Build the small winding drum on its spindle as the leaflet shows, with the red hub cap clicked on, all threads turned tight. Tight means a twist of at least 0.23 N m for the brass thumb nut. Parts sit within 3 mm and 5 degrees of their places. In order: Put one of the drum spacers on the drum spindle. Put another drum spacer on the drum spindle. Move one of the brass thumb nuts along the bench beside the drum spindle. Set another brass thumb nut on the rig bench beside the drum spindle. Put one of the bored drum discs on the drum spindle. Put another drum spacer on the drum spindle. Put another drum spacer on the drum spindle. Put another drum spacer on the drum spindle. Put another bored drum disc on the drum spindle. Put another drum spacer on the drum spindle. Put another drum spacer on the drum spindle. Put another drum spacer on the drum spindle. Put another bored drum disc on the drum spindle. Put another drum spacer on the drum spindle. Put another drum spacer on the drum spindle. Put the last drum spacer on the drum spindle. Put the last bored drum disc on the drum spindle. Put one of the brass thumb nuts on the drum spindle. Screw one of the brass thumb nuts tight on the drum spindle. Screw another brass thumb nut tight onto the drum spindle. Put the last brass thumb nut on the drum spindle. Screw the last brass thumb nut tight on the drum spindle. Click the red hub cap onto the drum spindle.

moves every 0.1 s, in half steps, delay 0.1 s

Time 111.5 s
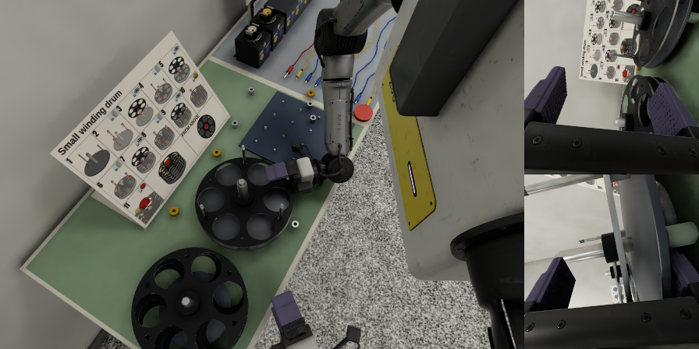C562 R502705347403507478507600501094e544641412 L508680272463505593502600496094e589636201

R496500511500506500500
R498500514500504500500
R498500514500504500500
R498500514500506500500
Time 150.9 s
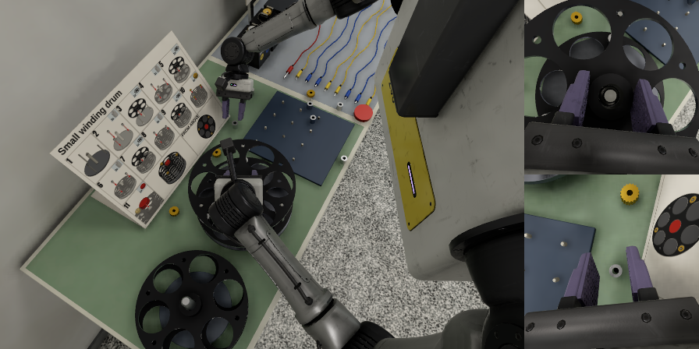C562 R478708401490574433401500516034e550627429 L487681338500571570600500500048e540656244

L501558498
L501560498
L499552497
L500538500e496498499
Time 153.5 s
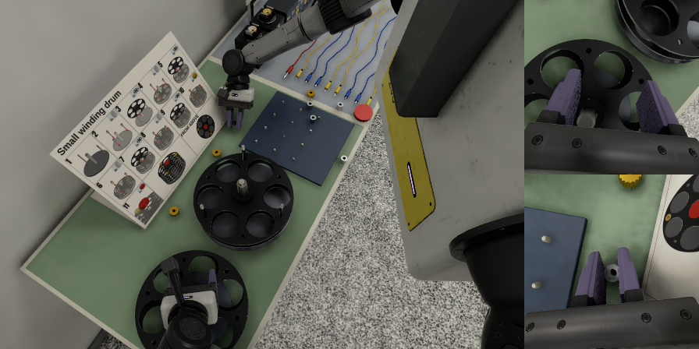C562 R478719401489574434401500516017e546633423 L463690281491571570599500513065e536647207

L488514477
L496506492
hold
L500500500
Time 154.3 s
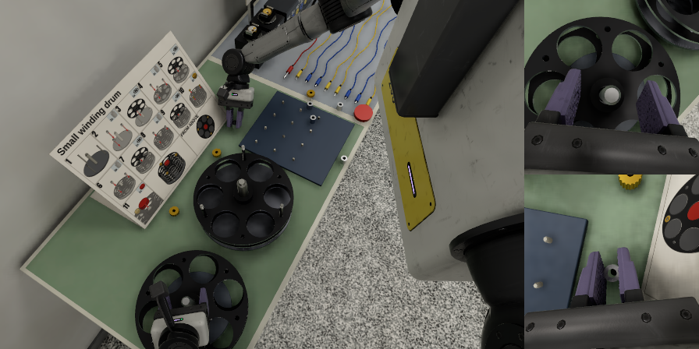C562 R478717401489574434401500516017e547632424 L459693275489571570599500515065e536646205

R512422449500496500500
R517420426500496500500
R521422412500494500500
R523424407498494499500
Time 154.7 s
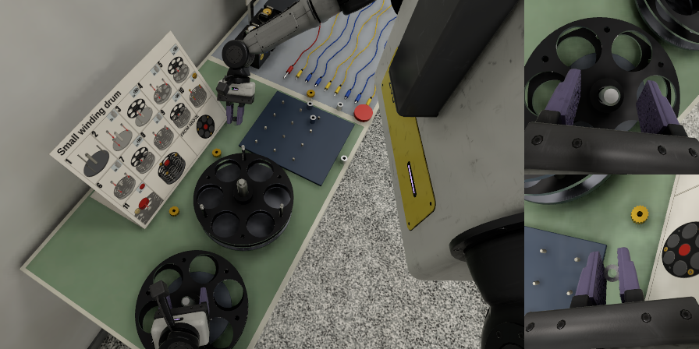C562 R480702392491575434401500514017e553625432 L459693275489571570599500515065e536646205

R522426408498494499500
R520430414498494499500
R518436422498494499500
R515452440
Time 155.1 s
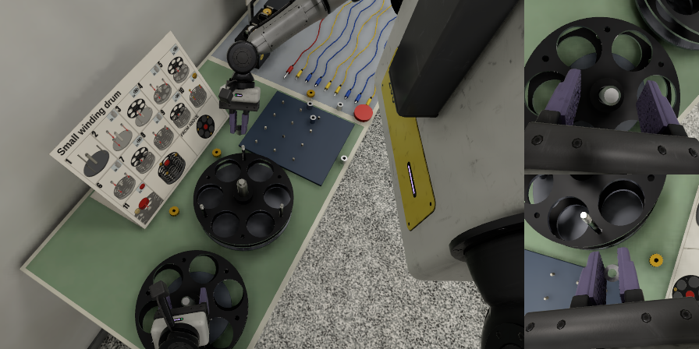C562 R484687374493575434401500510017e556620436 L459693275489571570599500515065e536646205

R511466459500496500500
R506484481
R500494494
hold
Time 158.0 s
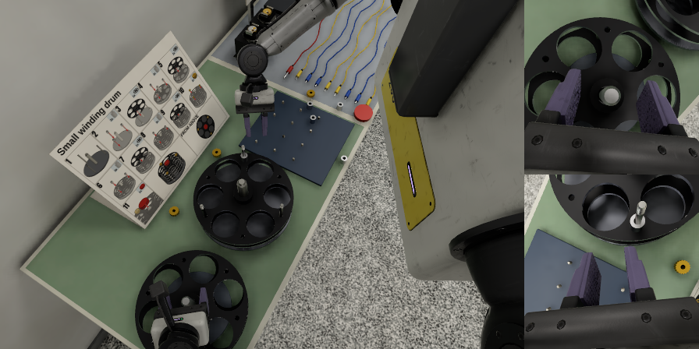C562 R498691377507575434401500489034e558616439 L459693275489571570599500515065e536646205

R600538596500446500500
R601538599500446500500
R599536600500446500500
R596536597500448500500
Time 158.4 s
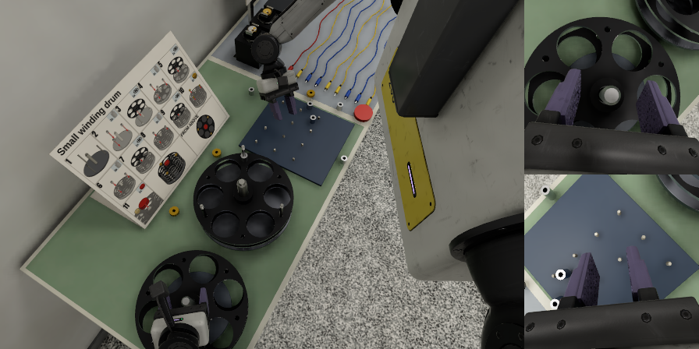C562 R518698397531574441412499453034e561609443 L459693275489571570599500515065e536646205

R591534591501450498500
R572528573501460498500
R548520548500472500500
R524510524502486501500
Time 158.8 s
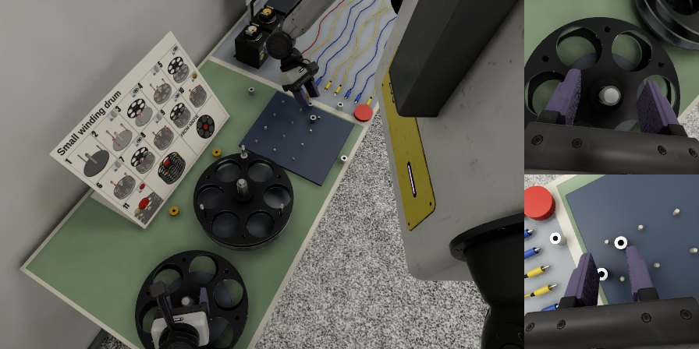C562 R536705415549574454432499427034e562606444 L459693275489571570599500515065e536646205

hold
hold
hold
hold
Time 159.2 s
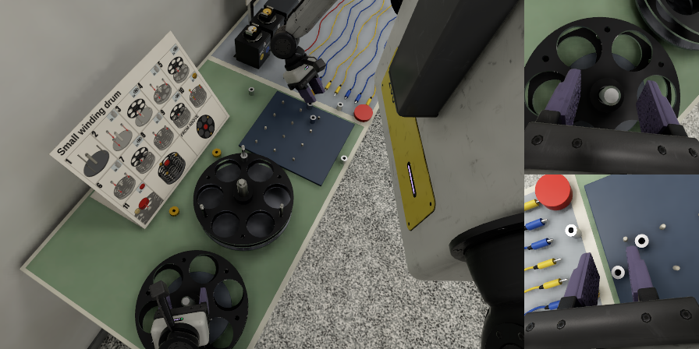C562 R539706418552574457436500423034e562605445 L459693275489571570599500515065e536646205

hold
R498500499
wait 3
R498524499
R496546499500498500500
R497554495
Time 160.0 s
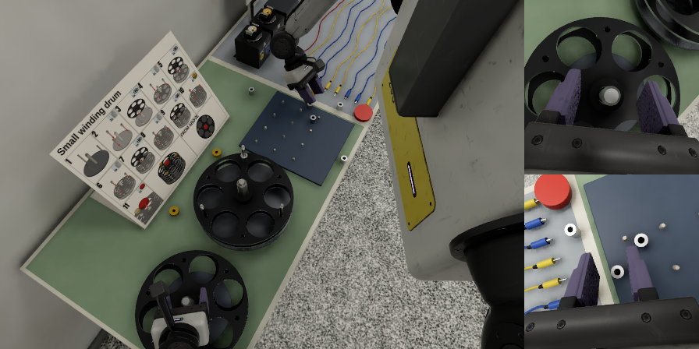C562 R539708419552574458436500423034e562607444 L459693275489571570599500515065e536646205

R499546497
R499526502
R499510502500500500500
hold
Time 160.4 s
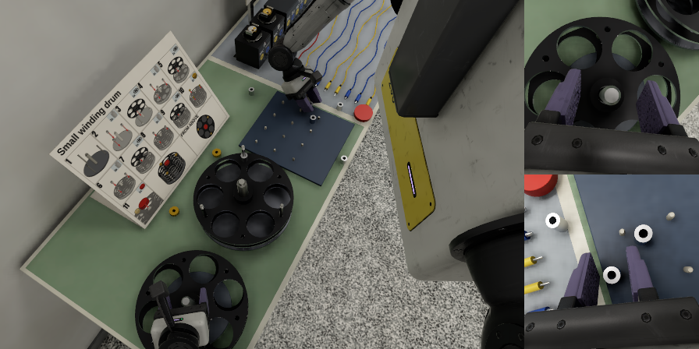C562 R538717418552574458437500422034e561616439 L459693275489571570599500515065e536646205

R500500500500500500466
hold
hold
hold
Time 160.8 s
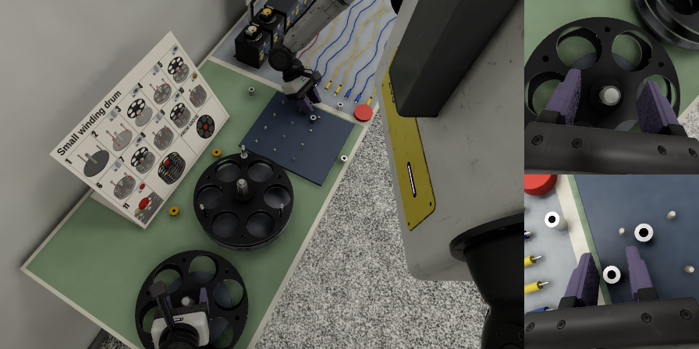C562 R538717418552574457437500422033e561616438 L459693275489571570599500515065e536646205

hold
hold
hold
hold
R498474499
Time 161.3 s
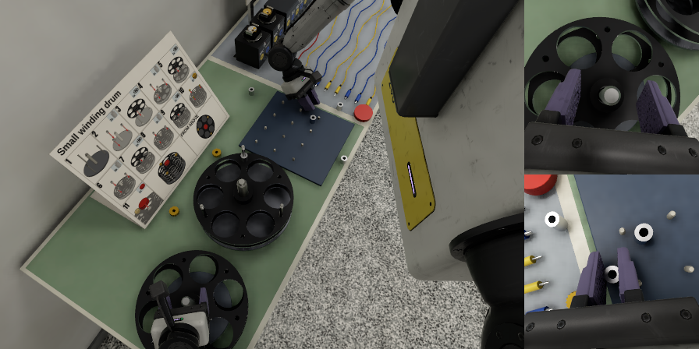C562 R538717418552574458437500422017e561616439 L459693275489571570599500515065e536646205

R492446493
R467428473
R438428445
R414434425
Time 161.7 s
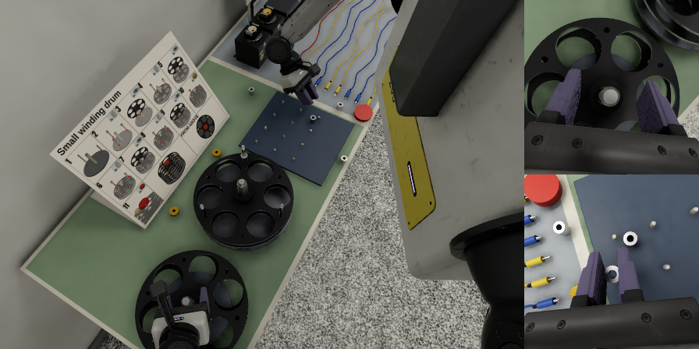C562 R534706415552574458437500422017e561609443 L460693275489571570599500515065e536646205

R408440419
R408444419
R408444419
R409444417
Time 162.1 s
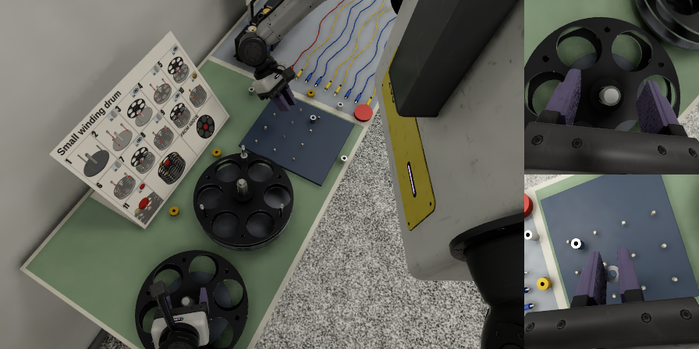C562 R515694398552574458437500422017e554611442 L459693275489571570599500515065e536646205

R409446415
R413454410
R415460402
R419470395
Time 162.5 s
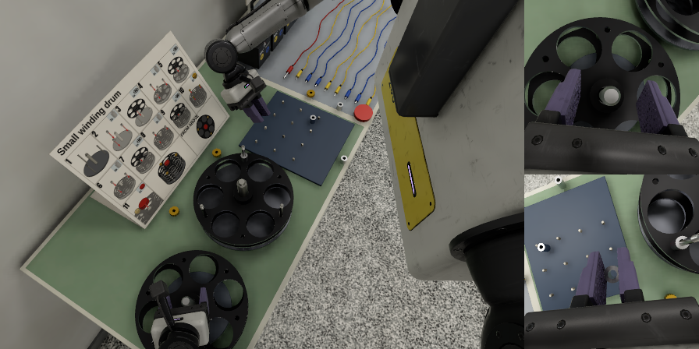C562 R497683381552574458437500422017e543619436 L459693275489571570599500515065e536646205

R425480391
R431490386
R434496381
R435500379
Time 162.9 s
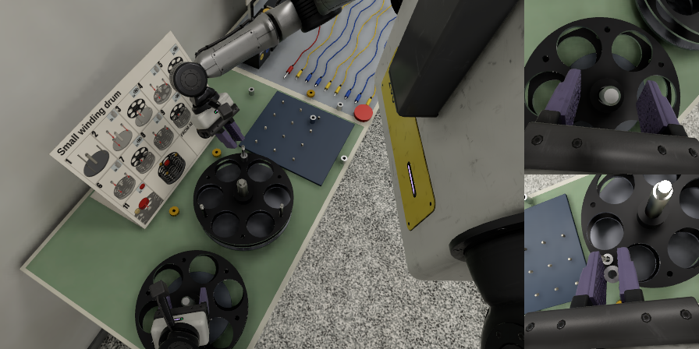C562 R482679358552574458437500422017e528630422 L459693275489571570599500515065e536646205

R437502380
R440502383
R445502393
R457500415
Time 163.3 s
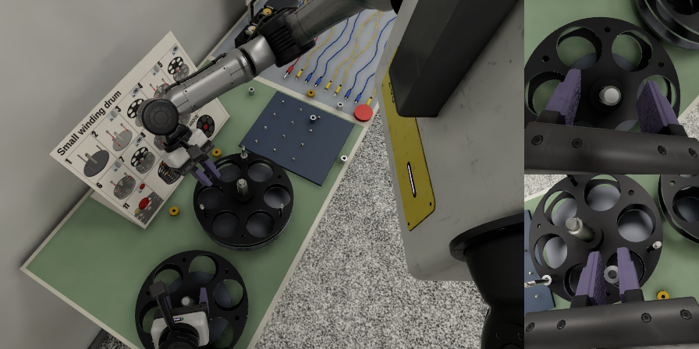C562 R470680337553574458437500422017e513637402 L459693275489571570599500515065e536646205

R470500442
R486502472
hold
R500500500
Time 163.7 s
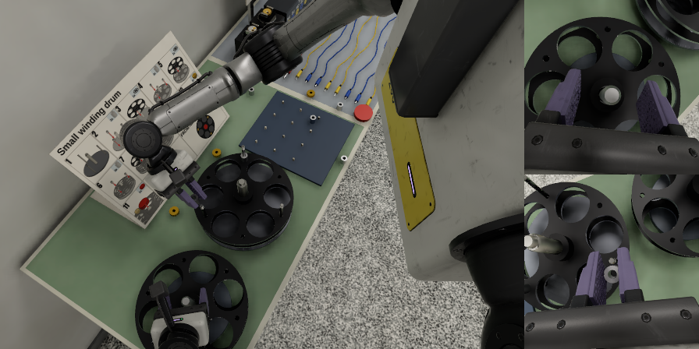C562 R464680323552574458437500422017e505638391 L459693275489571570599500515065e536646205

hold
R503500499
R513502493
R521506488
R518510489
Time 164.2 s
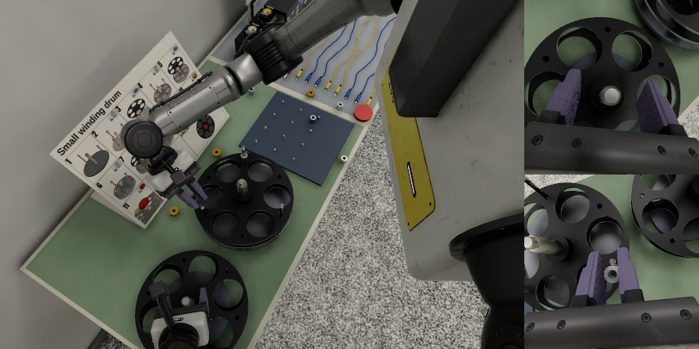C562 R464680323552574458437500422017e506638391 L459693275489571570599500515065e536646205

R508516494
R502530501
R500546500
R502558501
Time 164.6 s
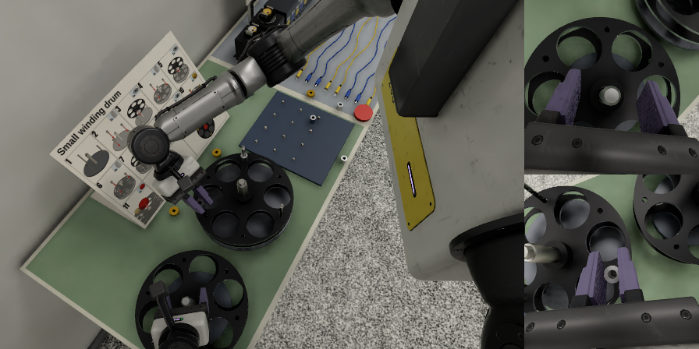C562 R467682322552574458437500422017e508640390 L459693275489571570599500515065e536646205

R500562500
R500550500
R500534500500500500511
R500516500
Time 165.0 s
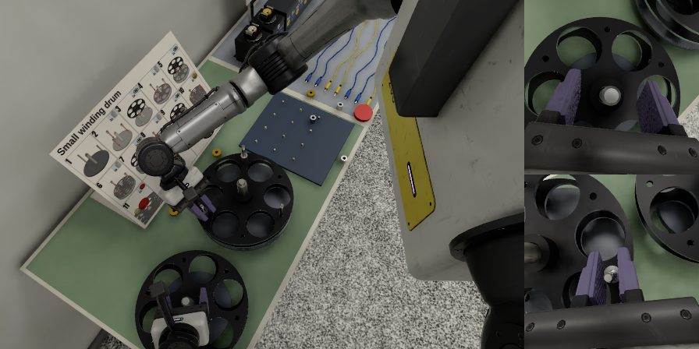C562 R467694322552574458437500422017e508641386 L459693275489571570599500515065e536646205

hold
hold
R500500500
hold
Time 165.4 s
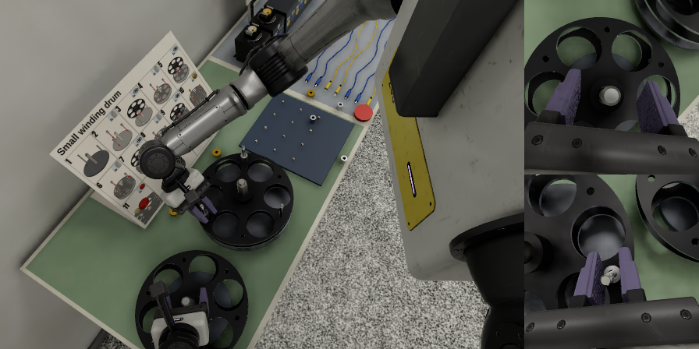C562 R467697322552574457437500422019e508641385 L459693275489571570599500515065e536646205

hold
hold
R486480510
R478456524502500501507
R488432546
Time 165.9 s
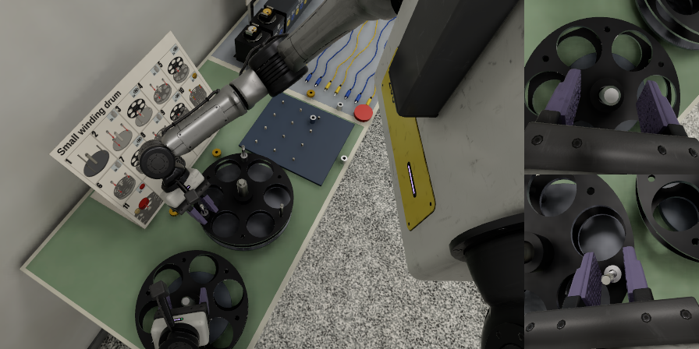C562 R466696322552574457437500422028e508641386 L459693275489571570599500515065e536646205

R515422565e519478579
R547424578
R571422595
R592450587
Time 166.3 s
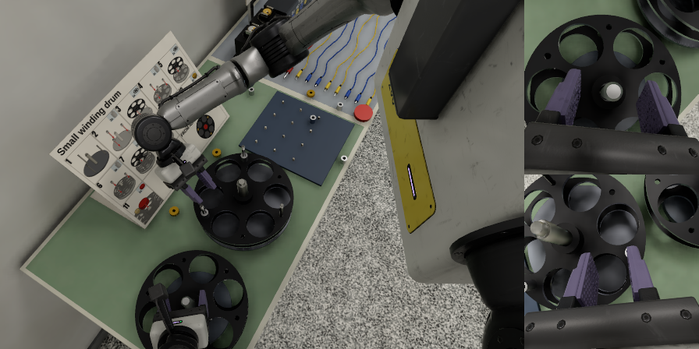C562 R468682333551575458437500422035e511637399 L459693274489571570599500515065e536646205

R606474571
R614502558
R617522555
R620542546
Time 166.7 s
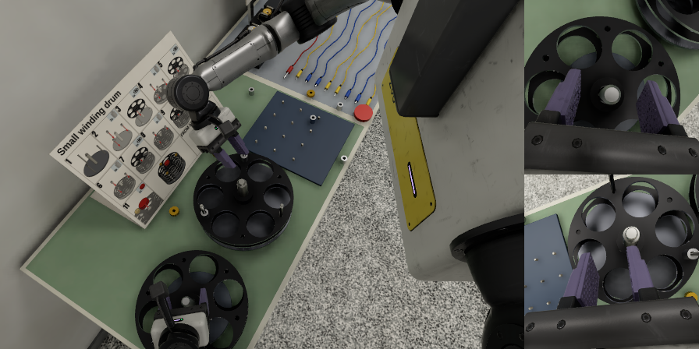C562 R488675349551575458437500422035e528633419 L459693274489571570599500515065e536646205

R618552539
R615556534
R613556535
R615556536
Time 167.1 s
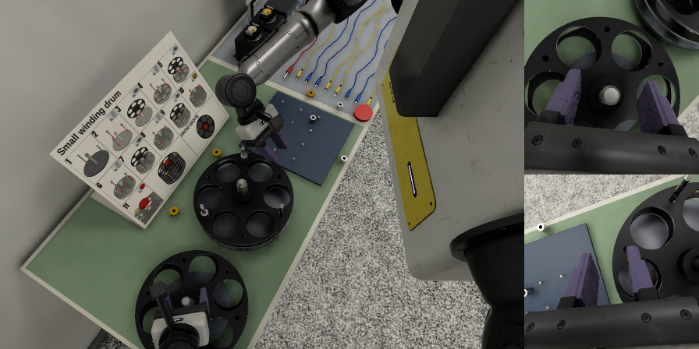C562 R509683356552574458437500422035e546628429 L459693275489571570599500515065e536646205

R616556536
R615554534
R611554534
R609554534
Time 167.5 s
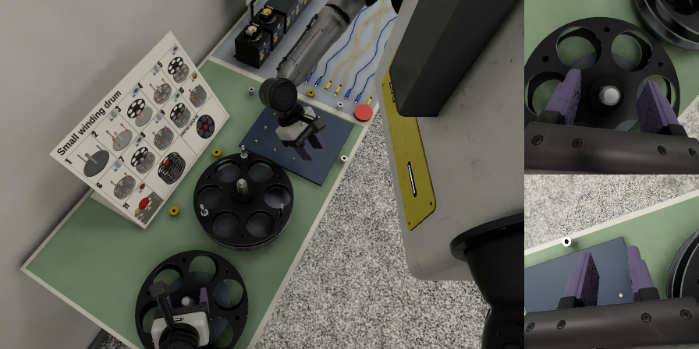C562 R535696364552574458437500422035e560621434 L459693275489571570599500515065e536646205

R601550532
R580538525
R552526516
R525514508
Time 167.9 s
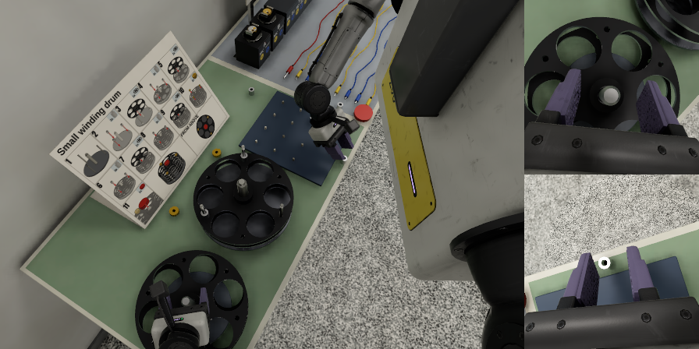C562 R556706370552574458437500422035e570617436 L460693275489571570599500515065e536646205

hold
R500500500
hold
hold
hold
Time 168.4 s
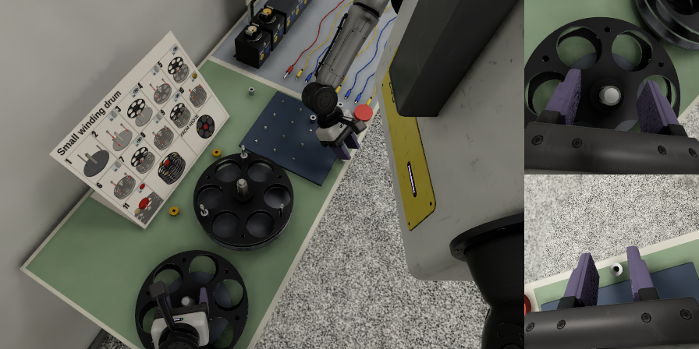C562 R559708371552574458437500422035e571616436 L459693275489571570599500515065e536646205

R503522499500502500500
R503544497
R503554497
R499546497
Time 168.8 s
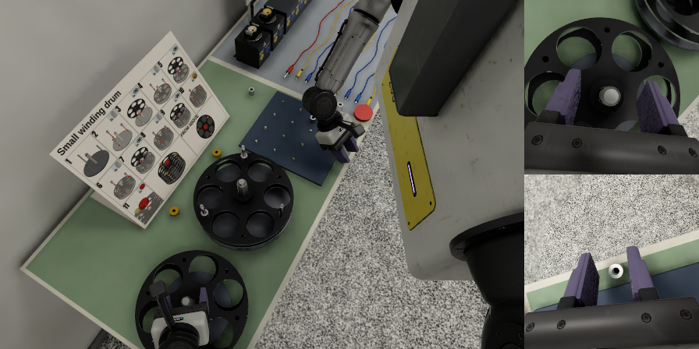C562 R559712371552574458436500423035e571619434 L459693275489571570599500515065e536646205

R500528500
R500512500
hold
R499500502500500500466
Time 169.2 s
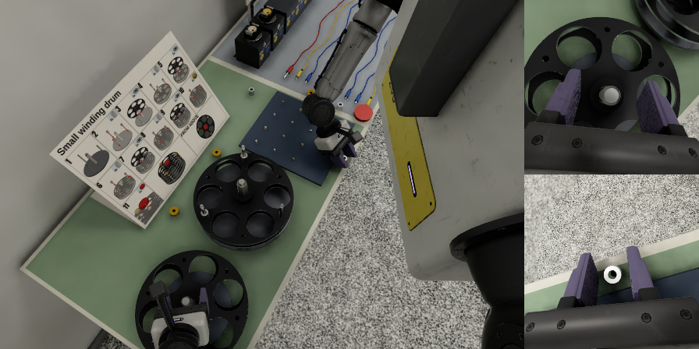C562 R559719371552574457436500423035e571623431 L459693275489571570599500515065e536646205

hold
hold
hold
hold
hold
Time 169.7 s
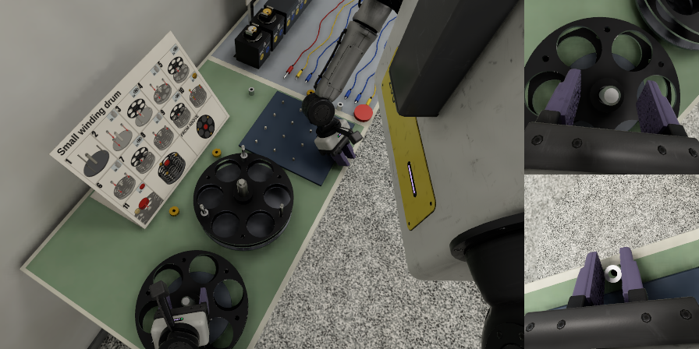C562 R559719371552574457436500423021e571623431 L459693275489571570599500515065e536646205

hold
hold
R497472497
R490446491500502500500
R465430470500512500500
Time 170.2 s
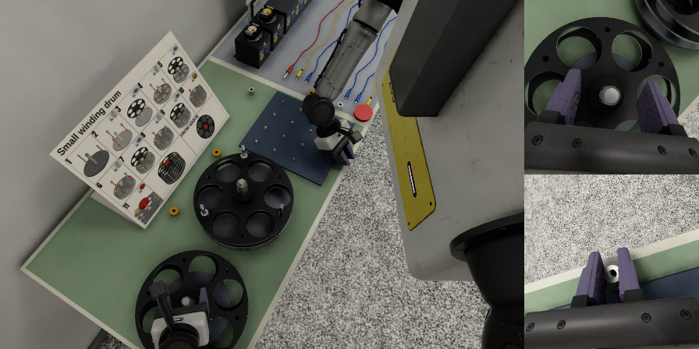C562 R559718371552574457436500423017e571622432 L459693275489571570599500515065e536646205

R438432443500522500500
R416436419500530500500
R408440411498532499500
R406444410498534499500
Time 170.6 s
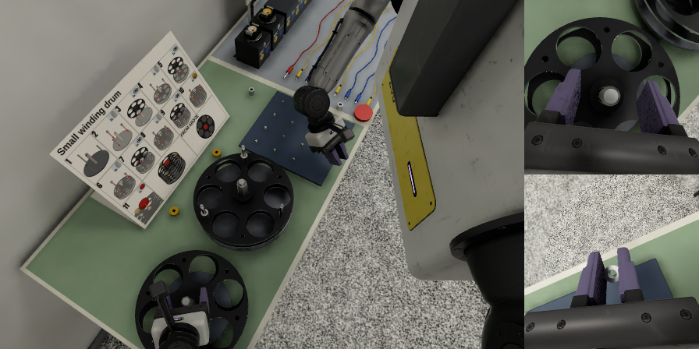C562 R548703361546575452427500432017e570620434 L459693275489571570599500515065e536646205

R406444412500534500500
R406444412500534500500
R406444412500532500500
R410448418500532500500
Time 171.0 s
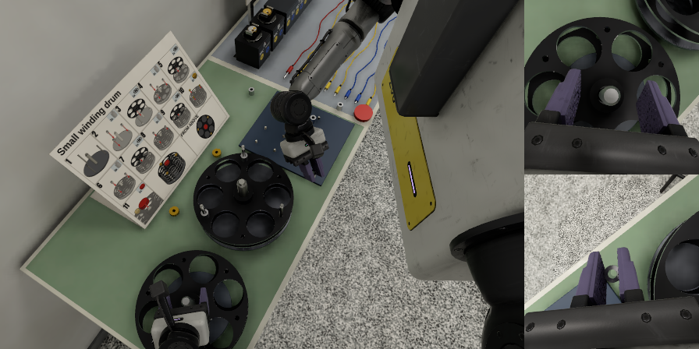C562 R529692343533574442413501451017e566629426 L459693275489571570599500515065e536646205

R415450423499530502500
R435460440499524502500
R454472459500516500500
R477488478500508500500
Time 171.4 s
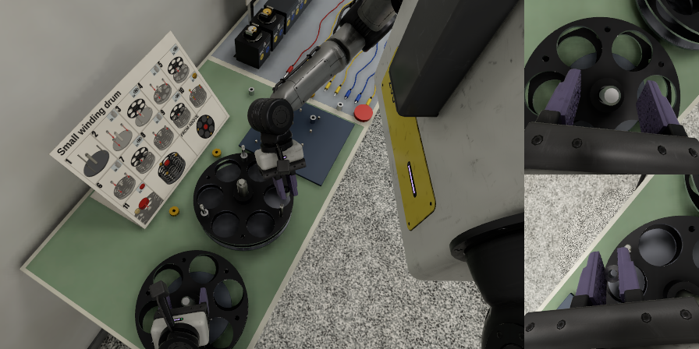C562 R512682327520575437405500470017e559639415 L459693275489571570599500515065e536646205

R492496493
hold
hold
hold
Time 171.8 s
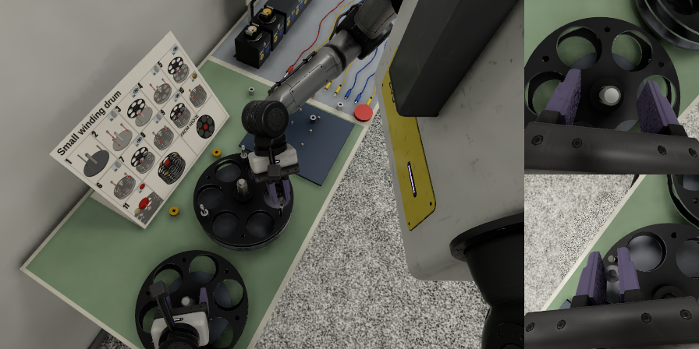C562 R509680325518575436404500473017e558641413 L459693275489571570599500515065e536646205

R507502485
R510504474
R510508476
R505516489
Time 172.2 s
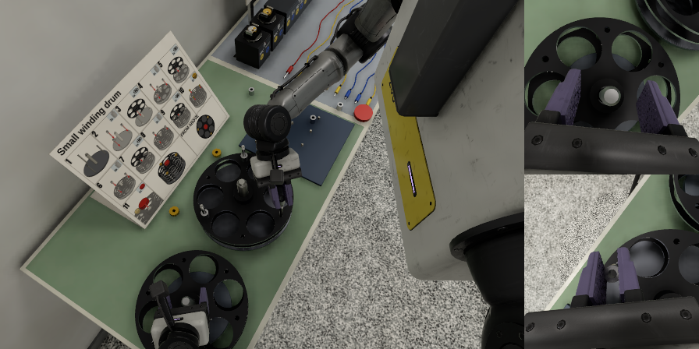C562 R511680321518574436404500473017e558642411 L459693275489571570599500515065e536646205

R503530499
R500542500
R501556498
R500562500
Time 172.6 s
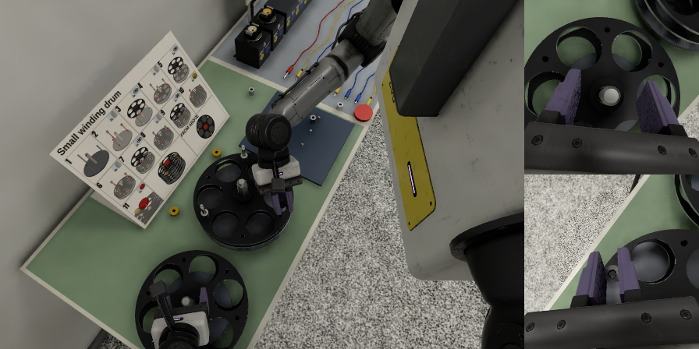C562 R511687321518574436404500473017e559643409 L459693275489571570599500515065e536646205

R502554501
R500536500500500500511
R500518500
hold
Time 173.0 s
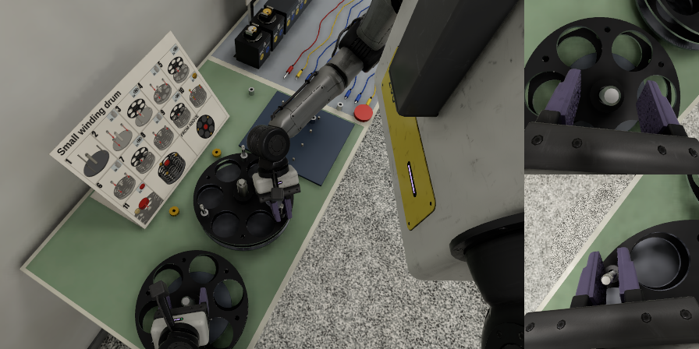C562 R511696321518574436404500473017e560645406 L459693275489571570599500515065e536646205

R500502500
hold
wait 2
R495478517 L499524502500488500500
R493460537500500500507 L497546501500478500500
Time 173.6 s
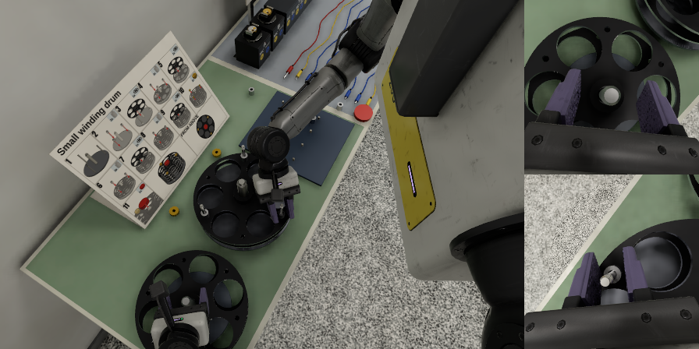C562 R511697321518574436404500473028e560645406 L459693275489571570599500515065e536646205

R503460576500492500500 L501556504501480498500
R520474603500480500500 L499548502500490500460
R536498620500470500500 L498528499500498500460
R545518623500466500500 L498510499500500500460
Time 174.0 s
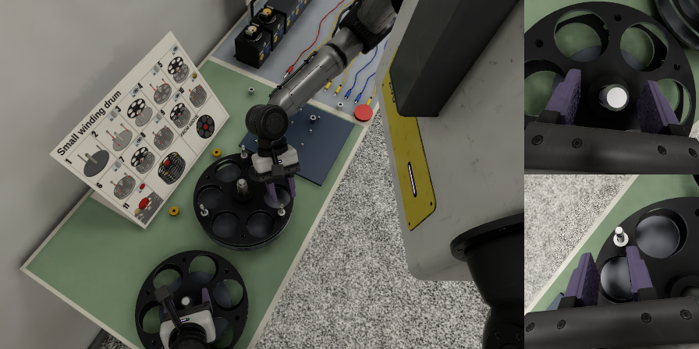C562 R512691334522575437406500467035e560637418 L459703275481571568596500526065e539649210

R551530625500464500500 L501502498500500500460
R551532625500462500500 L503500499500500500460
R551532627501462498500 L500500500500500500490
R551530627499462497500 L500500500500500500490
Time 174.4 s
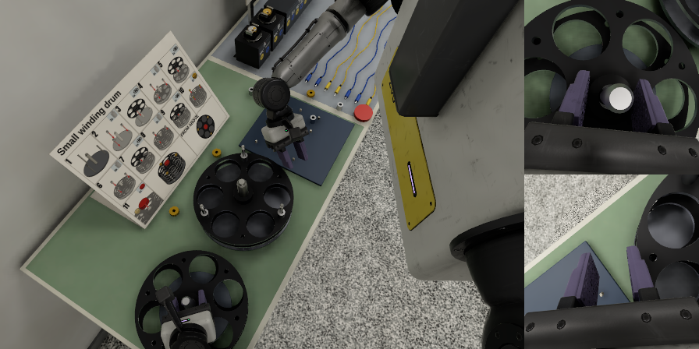C562 R522695359537575445417499444035e561624432 L459704275481571568596500526048e539649210

R551530625498462499500 L500500500500500500490
R551530625500464500500
R548530622502464501500
R546528615500466500500
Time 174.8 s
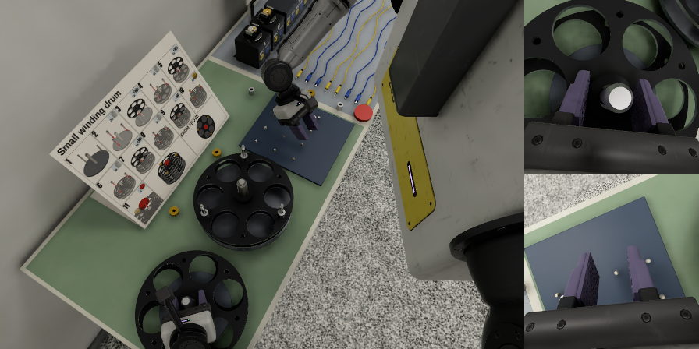C562 R532701385550574455434499425035e561614440 L459704275481571568596500526048e539649210

R535522590500474500500
R525514560501482498500
R511506531
R503502509502496501500
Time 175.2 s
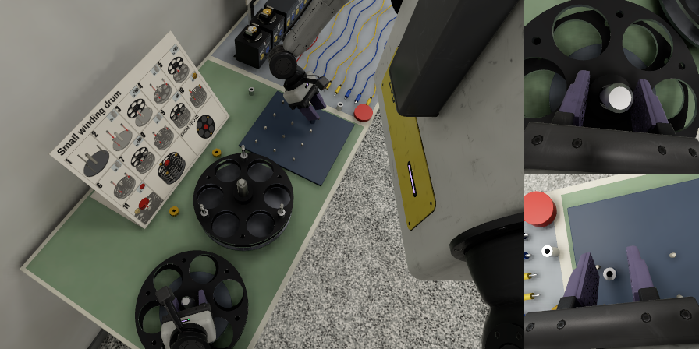C562 R540706404558574466449499414035e561609443 L459704275481571568596500526048e539649210

hold
hold
L500474500
L500448500
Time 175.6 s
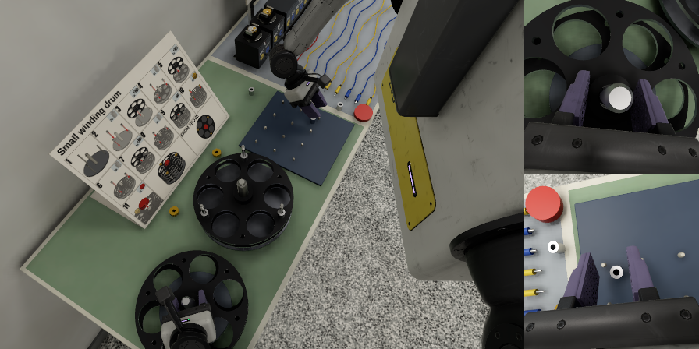C562 R540706405558574467451500413035e561609443 L459704275481571568596500526048e539649210

L498422499
L498410499
L499396504
L505396512500502500500
